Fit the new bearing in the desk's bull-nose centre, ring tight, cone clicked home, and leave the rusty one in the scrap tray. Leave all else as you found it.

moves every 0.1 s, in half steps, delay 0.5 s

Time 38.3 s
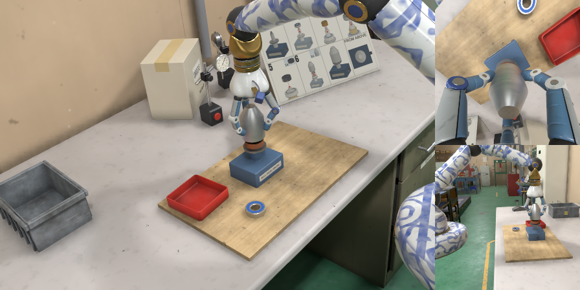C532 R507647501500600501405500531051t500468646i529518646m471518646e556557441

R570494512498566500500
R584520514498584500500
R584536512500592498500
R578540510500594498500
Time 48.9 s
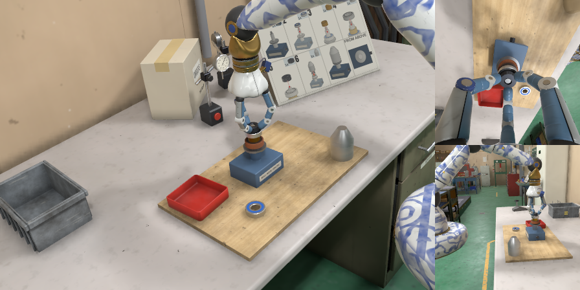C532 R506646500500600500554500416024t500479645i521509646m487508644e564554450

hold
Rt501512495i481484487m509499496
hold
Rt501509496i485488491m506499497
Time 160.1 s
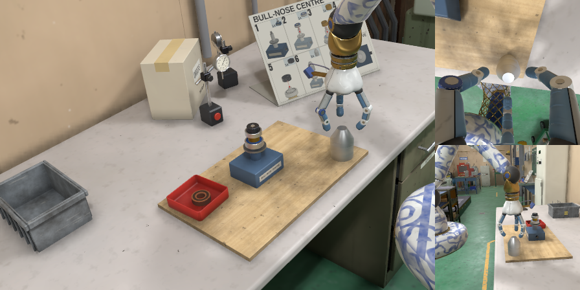C532 R562655509500600500591500541072t500456646i538522647m462522647e581543447

R500558500e484522530
R502552500e484520526
R500538500e488516520
R498526500502500500500e492510512
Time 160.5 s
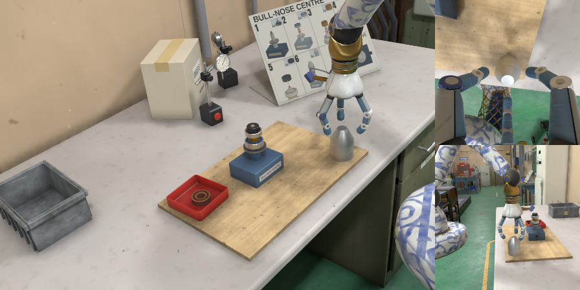C532 R563660509500600500591500541072t500456646i538522647m462522647e580544448

R500512500
hold
hold
hold
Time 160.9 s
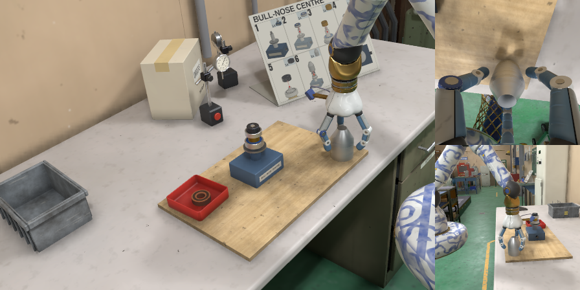C532 R563672509500600499591500541072t500456646i538522647m462522647e576548455

Rt500505500i495497500m504497500
hold
Rt500505500m504497500
Rt500505500i495497500m505497500
Rt500505500i495497500m505497500
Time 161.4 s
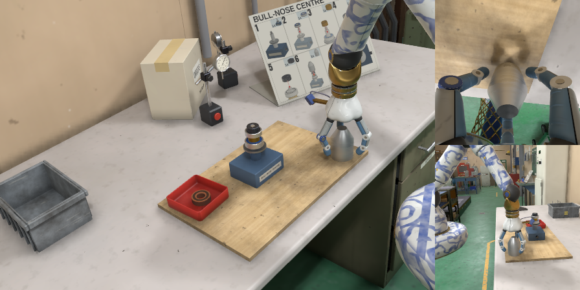C532 R563674509500600500591500541072t500456646i538522647m462522647e575550456

Rt500505500i495497500m505497500
Rt500499500i500500499m505497500
Rt500501500i498499500m501499500
Rt500517495i479488492m520489492
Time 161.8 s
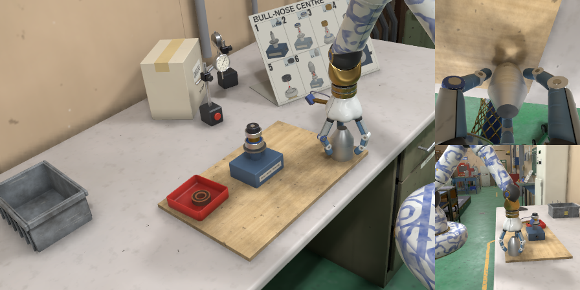C532 R563674509500600500591500541063t500461647i534520647m466520647e575550456

Rt500532486i462478478m536479478
R500500500t500541477i452472463m546474463
Rt500540478m545474464
R500490500t500539479i454472464m545474465
R500476500i454471464
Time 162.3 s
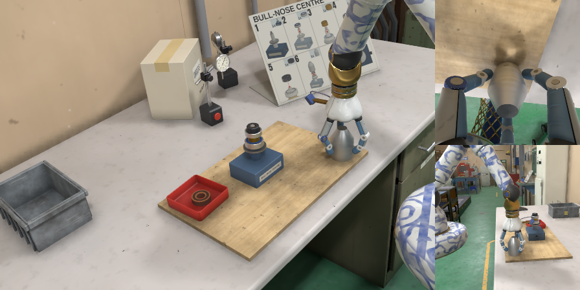C532 R563674509500600500591500541056t500463647i531518647m470517647e575550456

R492452500500496500500
R480426496500492500500
R462408492500488500500
R442406490498484500500
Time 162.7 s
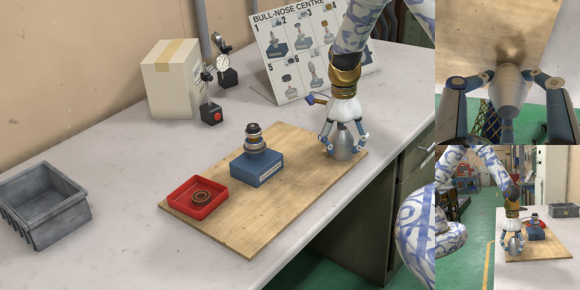C532 R563674509500600500591500541051t500467646i529518646m473516646e575550456

R426414488498482500500
R416424486500480498500
R408432484500480500500
R404440484500480500500
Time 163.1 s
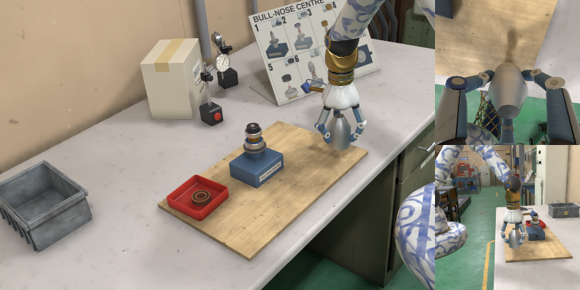C532 R560663508500600500590500544051t500467646i529518646m473516646e577546451

R400448484500480500500
R398456482500480502500
R400468482500482502500
R404480484500486502500
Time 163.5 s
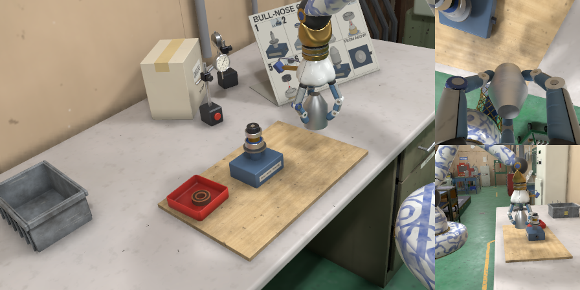C532 R543645506500600500583500556051t500467646i529518646m473516646e578543444

R422496488500490500500
R454512494500492500500
R482514496
R496504498
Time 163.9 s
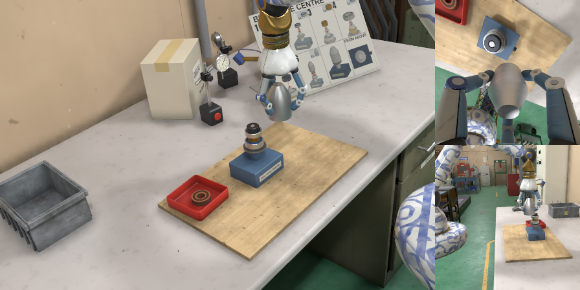C532 R521635503500600500573500568051t500467646i529518646m473516646e572546443

hold
R502494500500500502500
hold
hold
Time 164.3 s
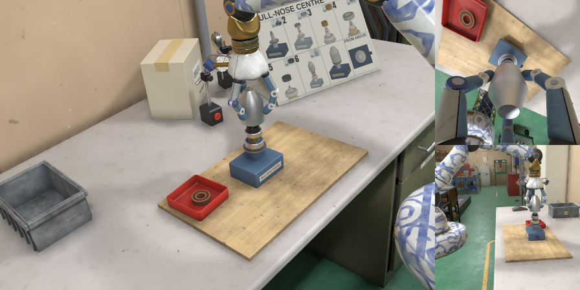C532 R507637501501600500568499573051t500467646i529518646m473516646e563553445

R502502502i454470463
R504512502
R504524500
R502532500
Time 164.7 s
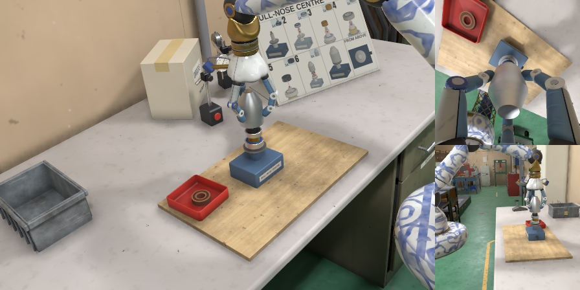C532 R506637500500600500568500573051t500467646i529518646m473516646e562553445

R502540500
R502542500
R500534500
R502524500
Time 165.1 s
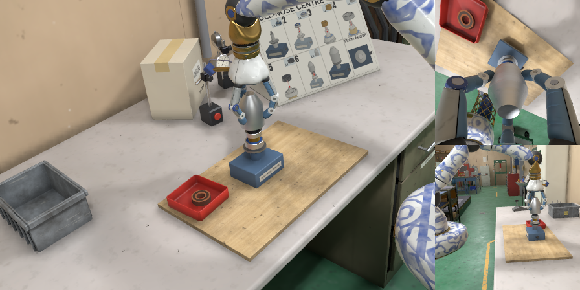C532 R507640501500600500568500573051t500467646i530518646m473516646e562553445

R502516500
R502512500
R500512500
R500518500
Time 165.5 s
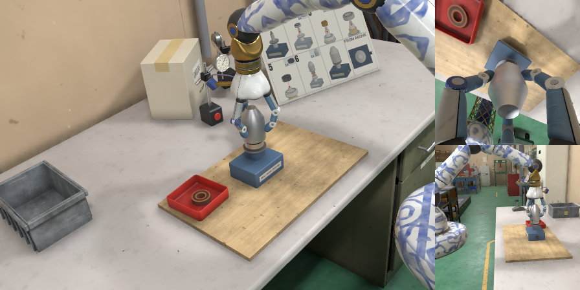C532 R507649501500600500568500573051t500467646i530518646m473516646e560555446

R500524500
R500528500i454473465
hold
R500526500
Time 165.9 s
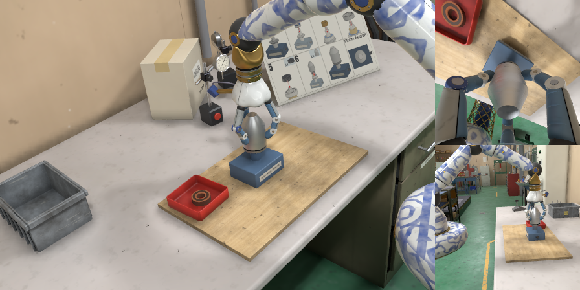C532 R507653501500600500568500573051t500467646i530518646m473516646e559557447

hold
hold
R502520500
R502514500
R500506500
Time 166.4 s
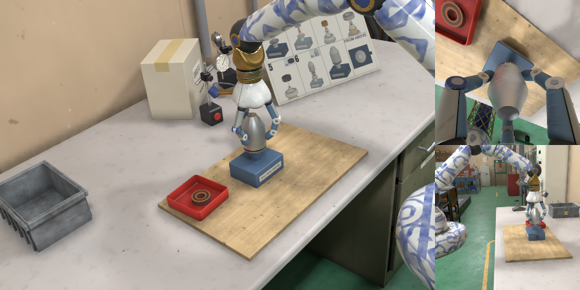C532 R507653501499600501568500574050t500467645i529518646m473516645e559557447

R500498500
R502492500
R502488500
R502486500
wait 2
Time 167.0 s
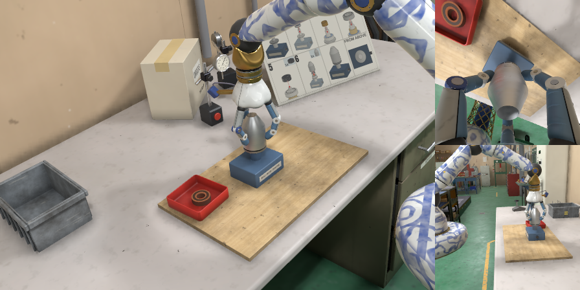C532 R507653501499600500568500574051t500466645i529518646m473516645e559557447

R502492500t500521492i473484487m526485487
Rt500499500i499500500m501500500
Ri501500500m499500500
R500490500t500499500i501501500m499501500
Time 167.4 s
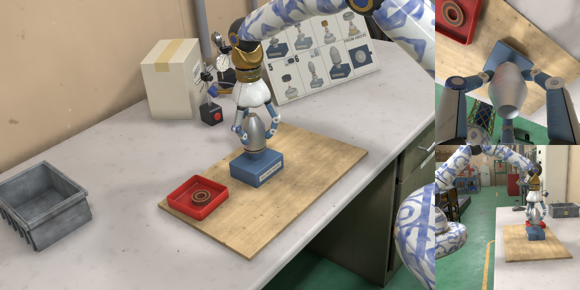C532 R507653501500600500568500574051t500466645i529518646m473516646e559557447

R500484500t500499500i501501500m499501500
R500474500t500499500i501501500m499501500
R502458500t500492500i506503500m491505500
R502444500t500485500i511506500m486508500
R502436498t500486501i512506500m486508500
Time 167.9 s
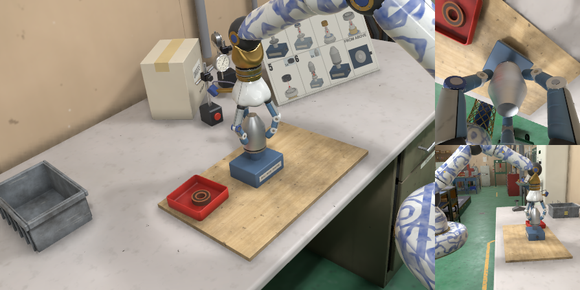C532 R507652501500600500568500573056t500463646i532519647m471517647e559556447

R506436494
R526438480t500497500
R546442466i502501500
R558452456m499500500
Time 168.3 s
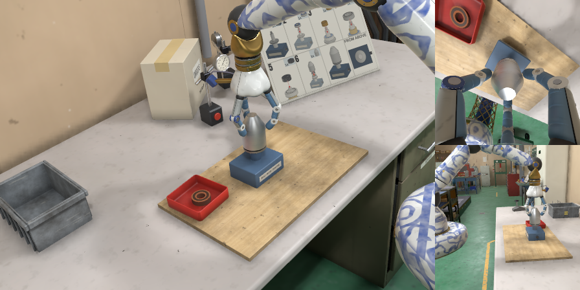C532 R507645501500600500568500573065t500458646i535521647m466520647e561555446

R560464454
R548478464
R530490478
R512496490
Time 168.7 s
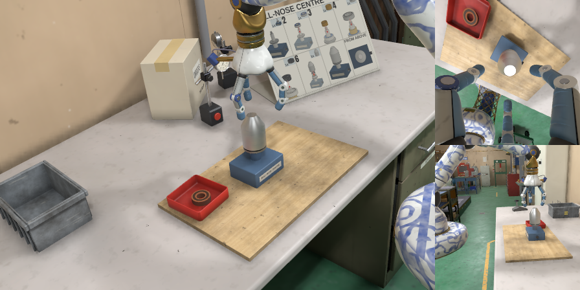C532 R511631498500600500568500573089t500447647i545526647m455527647e566549443

R504498496
hold
hold
hold
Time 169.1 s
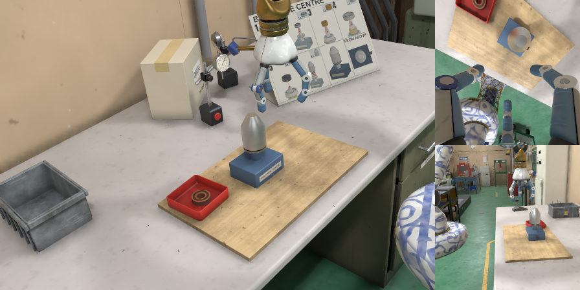C532 R522624489499600501568500573089t500447646i545526647m455526647e579540435

hold
hold
hold
hold
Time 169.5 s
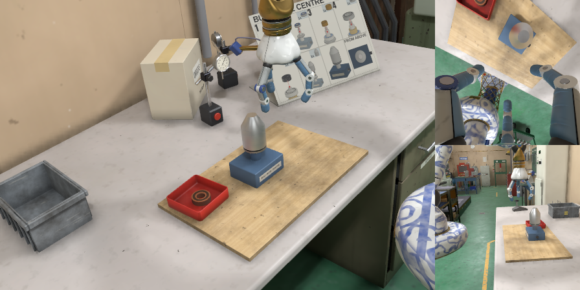C532 R523623488500600500568500573089t500447646i545526647m455526647e580539434

hold
hold
hold
hold
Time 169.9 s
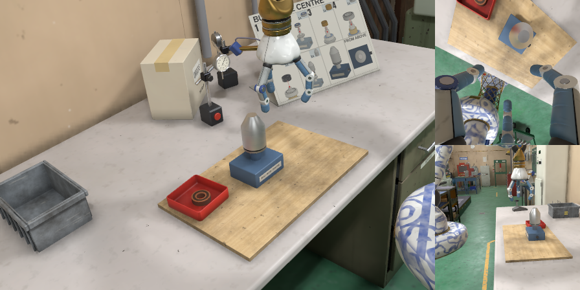C532 R523623488500600500568500573089t500447646i545526647m455526647e580539434

hold
hold
hold
hold
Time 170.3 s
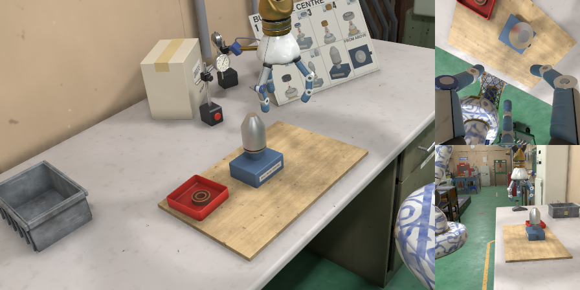C532 R523623488500600500568500573089t500447646i545526647m455526647e580539434

done
